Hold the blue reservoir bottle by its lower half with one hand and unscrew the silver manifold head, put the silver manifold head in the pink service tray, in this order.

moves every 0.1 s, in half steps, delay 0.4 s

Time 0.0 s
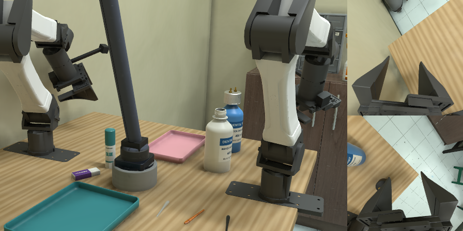C517 R580573504510590543582468547075 L438575553523583550537540416075

hold
R497496497497492497500 L510496496503516503500
R490490492494476493500 L529492488507542509500
R481478488488458486500 L549490477511572515500
R476462485487440479500 L569490470516602520500
R475448487487430473500 L583484468521622522500
R476444485487428469500 L592484467526630522500
R470448483485428468500 L595488466528630521500
R468454482485428468500 L595488466530630517500
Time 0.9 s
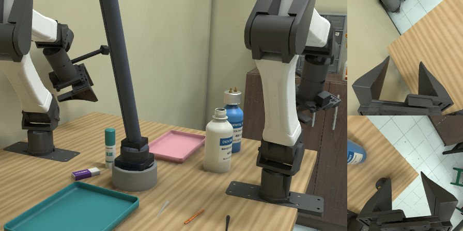C517 R580573503510590542579468552075 L440576552525584548529541413075

R466456483485430468500 L596488468534628512500
R466458483487430469500 L598486474536626508500
R465460485487430469500 L598488474538626503500
R462462486488432467500 L600488473538626498500
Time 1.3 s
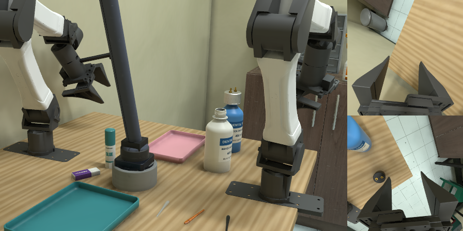C517 R577564503510590542554460574075 L452575548541584535473548416075

R462464488488432467500 L601490471539626495500
R462466488491432466500 L603488472539626490500
R463468489491432466500 L605488468540626487500
R463470489491434466500 L605490468540626482500
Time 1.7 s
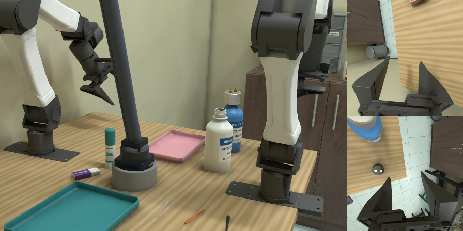C517 R572557503510590542524457587075 L465575544551584519432553449075

R463472491491434464500 L602492464540624478500
R462474493491434464500 L599496461539624475500
R462476493493434465500 L597496460538622471500
R464478493494434463500 L594496457536620465500
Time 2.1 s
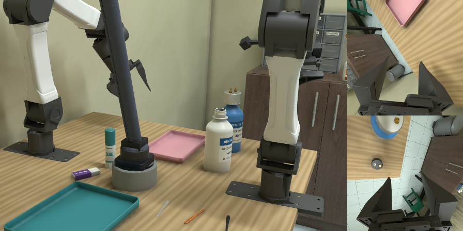C517 R566552502510589544492457590075 L480575541559581502419559500075

R466482494496434464500 L594496457536620461500
R465484496496434464500 L590498455536618456500
R465486496497436462500 L588500455535618452500
R466488499497436462500 L585502453534616449500
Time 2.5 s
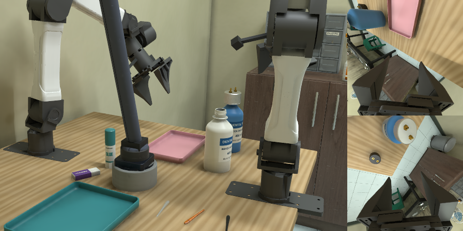C517 R559548503509589545460462583075 L495574537562577483438561550075

R466488503499434461500 L581502452532614444500
R468486508504436460500 L577504452530612439500
R468488515505436461500 L571504450528610434500
R468488519510434461500 L567506448526610428500
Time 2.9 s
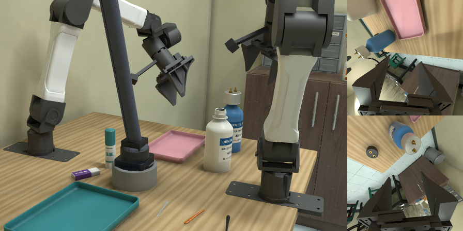C517 R553546503508588548432470567075 L508574532561570464483556581075

R470496520509434463500 L564506446525606424500
R473508519507434462500 L558506444522602421500
R477516514504440465500 L551508445518590425500
R478520510502448468500 L545510454513576434500
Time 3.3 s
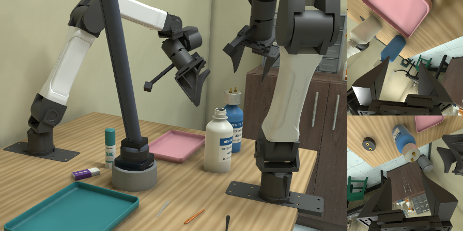C517 R547546502507587549414480547075 L518574528557564448530543585075

R482524506 L539510460508554449500
R483526504500480485500 L532510466502530468500
R487522505500492494500 L519508469498512484500
R491518505 L513504475496504494500
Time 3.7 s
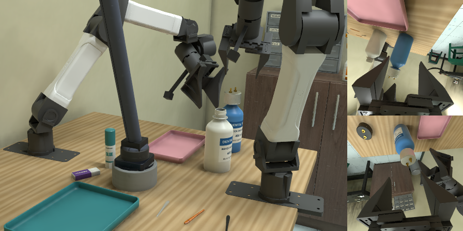C517 R541546503504584554402494517075 L528575522547554430577513562075

L508506482496502498500
R498508506501500498500
L504496491496500498500
R498508504
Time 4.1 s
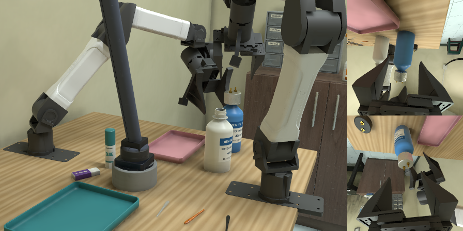C517 R539548503503584554400500506075 L532576518543550425587499550075

hold
R495510511504504500500 L510498482491504496500
R491514522510510502494 L517502464482510492500
R488526528513514505500 L529508445474516489500
R489540532513516505496 L540520426468520489500
R491548527511516505500 L544530416467520491500
R494550519509514504500 L539534417470520494500
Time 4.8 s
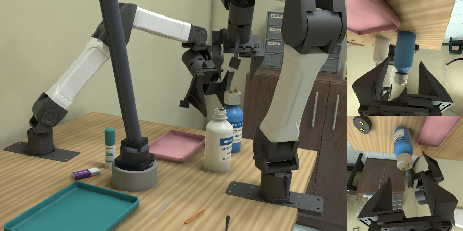C517 R539549503503584554400500506075 L532577517543550425587499549075

R496544514507510503500 L531528431476516494500
R500532506506508502500 L525518450
R500518504 L518508468
R500506504506504500500 L512504481
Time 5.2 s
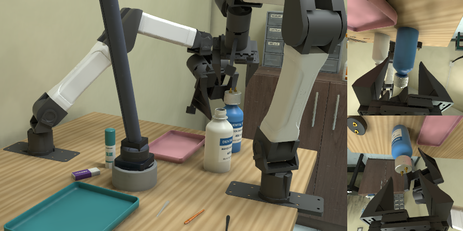C517 R538554505504583555401499510065 L536579511539541418590500543075

R500500504506504500500
L508506490494502498500
hold
L508506492
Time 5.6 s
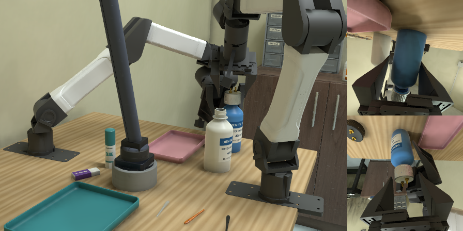C517 R537560506506584554401498514065 L539582503534535413593502537075

hold
R501500503504502500496
R501502503506508500500 L509508499494500498500
R501506503507518503496 L511508509494496498477
R502508501507524503500 L510508513494494500500
R503508499507526503500
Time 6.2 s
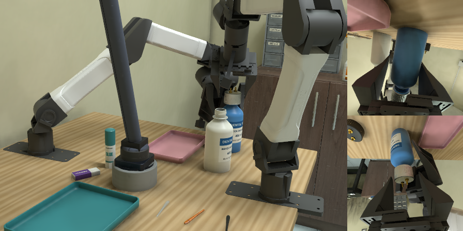C517 R537560506506583555401498514065 L539582503534534412593502537075

R502506501 L508508508496496500500
R500504500506512502478 L508510506
R497504501506494502500 L507510505496498498500
R493502501504472502500 L506510502501500498500
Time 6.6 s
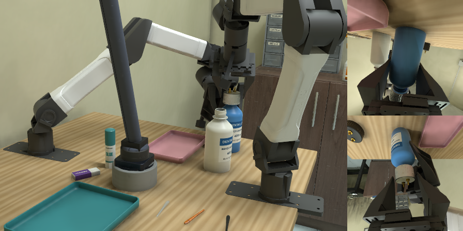C517 R538561506508583555402498519057 L540582503535534413593502538063

R489502500504440500500 L504510502
R483502499504402495500
R477500497508370492500
R476502494510348491500
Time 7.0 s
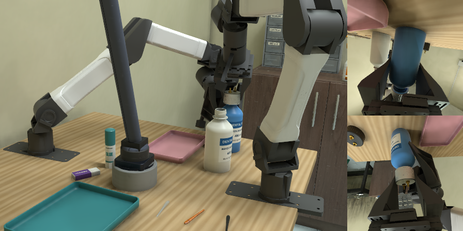C517 R538562506511583555403497523044 L540582504535534413592502538063

R476500490510338491500
R478498484508336490500
R481498483508342492500
R482500482507350494500
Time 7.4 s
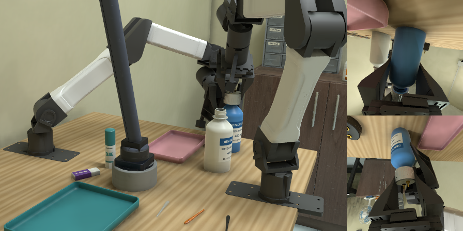C517 R538561506499582557400497502044 L540582504535534413592502538063

R487500484504364495500
R490502487503382497500
R494500493501414498500
R498500499499450497512
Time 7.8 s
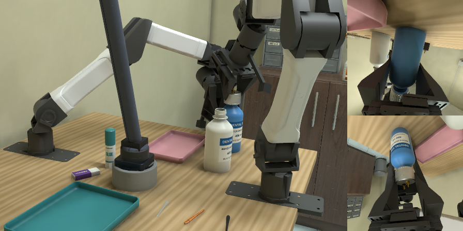C517 R538562506465581547422502438044 L540582503535534413592501538063

R504502506498496499500
R506502511498542499500
R510496517498590504500
R512494522501634507500
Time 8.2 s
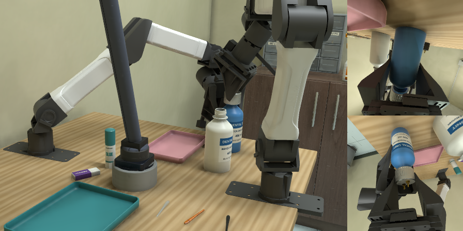C517 R538562506451582528456504410044 L540582503535534413592501538063

R514490519504662512500
R515486517507678514500
R515486517508680516500
R516492513509676515500
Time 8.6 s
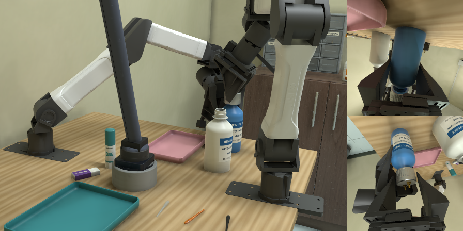C517 R538563506453583529450502414056 L540582504536534413592501538063

R516494509508660512500
R513494505506638507500
R508492501503600503500
R503494499497556501479
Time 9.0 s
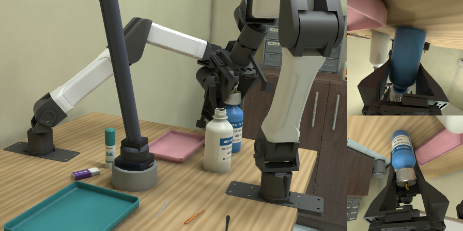C517 R538562505479583553407500464056 L540582504536534413592501538063

R495494502498506499500
R487498501500456500500
R480498500503406497500
R477498499508360492500
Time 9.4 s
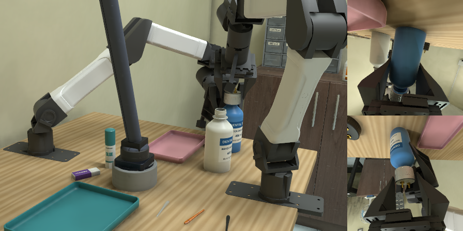C517 R538562506508582557402496518054 L540582503536534413592501538063

R474496495510332491500
R474496489510320491500
R476496485511318494500
R480496481510326496500
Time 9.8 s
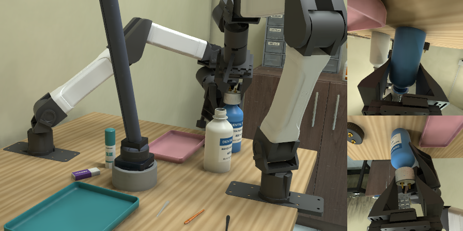C517 R538561506503582557400498509044 L540582503536533413592501538063

R484498482508342497500
R488498486505362498500
R493498491503398499500
R497498497500434500500
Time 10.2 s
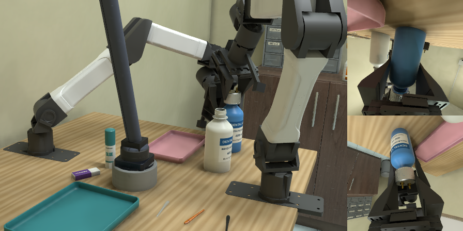C517 R538562506470582549417502445044 L540582504536534413592501538063

R498498499500464500500
hold
hold
R502498510499530502512 L502510501500500500500
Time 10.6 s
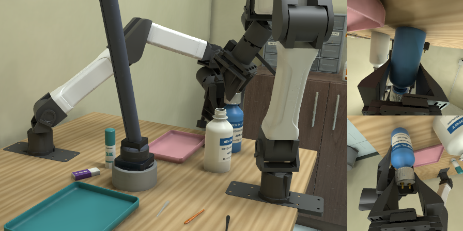C517 R538562506451583526459504409044 L540582504536534413592501538063

R506496516499568502500 L504510502501500498500
R508494523500616506500
R512492522502654510500
R511488520505674513500
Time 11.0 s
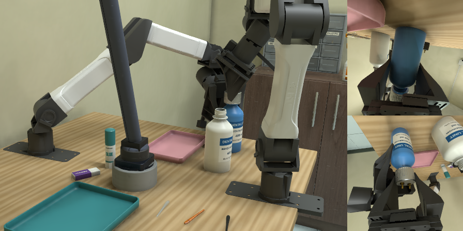C517 R538562505449583522467504406044 L540582504536534413592501538063

R514486519508682516500
R516490518510682517500
R517494511509672515500
R514496508506652511500
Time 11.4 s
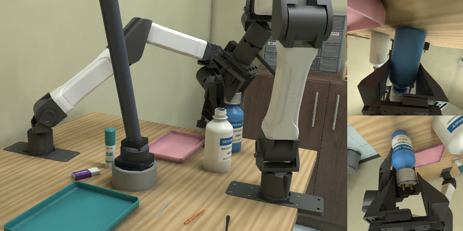C517 R538563505457584534440502420056 L540582503536534413592501538063

R509494504504624506500
R506496502501582503500
R500496500496538498479
R493496501498484499500
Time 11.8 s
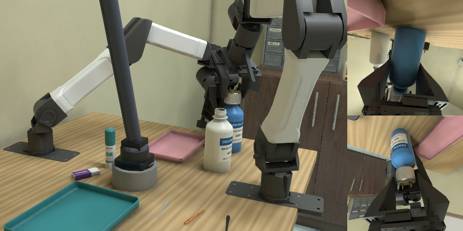C517 R538561506491582556401498487056 L540582503536534413592501538063

R487498499501436498500
R478498500504388495500
R473496497509346493500
R473494493511326494500
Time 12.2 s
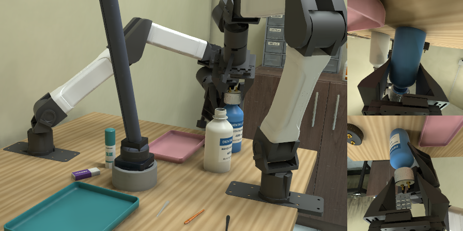C517 R538562506511582556403497523044 L540582503536534413592501538063

R475492487511318494500
R476492484510320496500 L501510503500500500500
R479492483510330498500
R485494485505350498500
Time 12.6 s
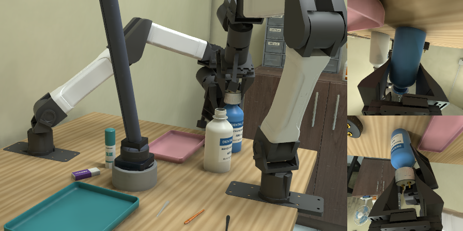C517 R538561506497582557400499496044 L540582503536533413593500538063

R489494489504376500500
R493494495502418501500
R499494502500464500512
R502494510500514500500 L502510501
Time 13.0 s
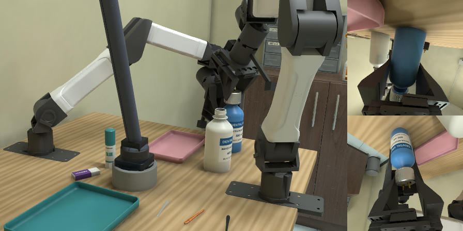C517 R538562506463582544427503432044 L540582503536533413593500538063

R506496516499562502500
R509494521500610506500
R512490522504648510500
R513490516505670513500
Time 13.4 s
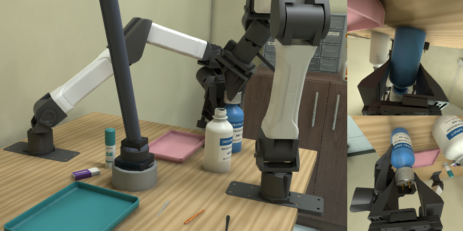C517 R538562506450583523464504407053 L540582504536533413592500538063

R515486517508680516500
R515490515510680517500
R517494511509672515500
R514496508506652511500
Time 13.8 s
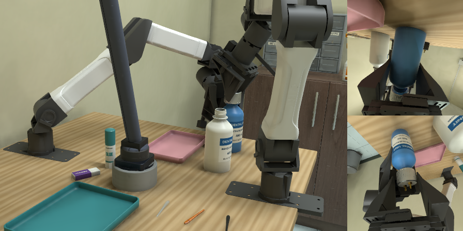C517 R538562506458584534439502421056 L540582503536533413592500538063

R511494505504624506500
R506494502499582502500
R499496502496536498479
R490496502499484497500
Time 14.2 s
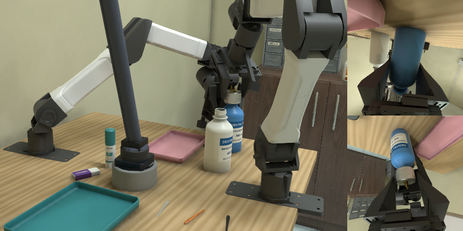C517 R538561506491582556401498487056 L540582503536533413592500538063

R486500498501436498500
R477498499504386495500
R473498497509346493500
R473494493511326494500
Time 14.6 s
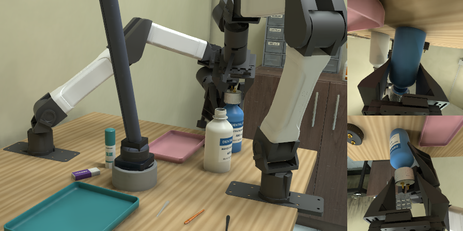C517 R538561506511582556403497523044 L540582503536533413593500538063

R475492487511318494500
R476494484510320496500
R480494481510330498500
R485494485505350498500
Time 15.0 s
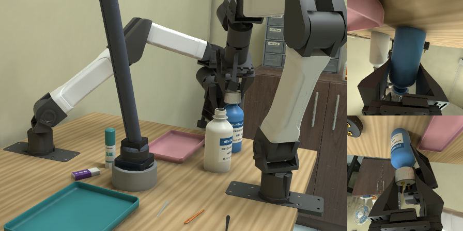C517 R538561506497582557400499496044 L540582503536533413593500538063

R489494489504376500500
R493494495502414501500
R497494501502450501500
hold
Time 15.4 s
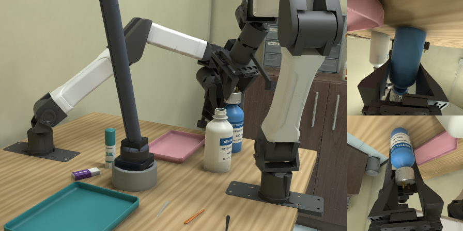C517 R538562506460582540433503426044 L540582503536533413593500538063

hold
R502496510499530502512
R506496518499570502500
R508494523500618506500
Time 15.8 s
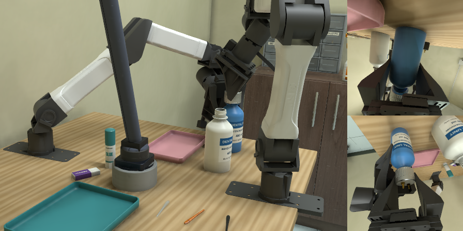C517 R538562505449583522466504406044 L540582503536533413593500538063

R511492524504654510500
R511488520507674514500
R514486519508684516500
R517490516510682517500
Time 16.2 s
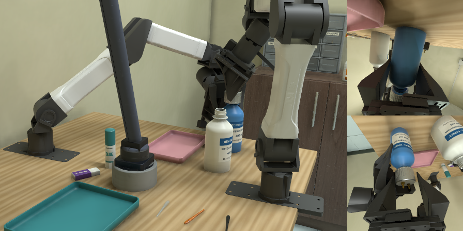C517 R538562506450583523462503407056 L540582503536533413593500538063

R519494512509672515500
R517496507506652511500
R512494503504624506500
R504494502501582503500
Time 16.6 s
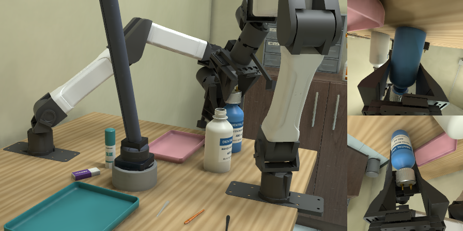C517 R538561505471583547416501446056 L540582503536533413592501538063

R497496501496536498479
R490496502498484499500
R487500501501436498500
R483498499504388495500
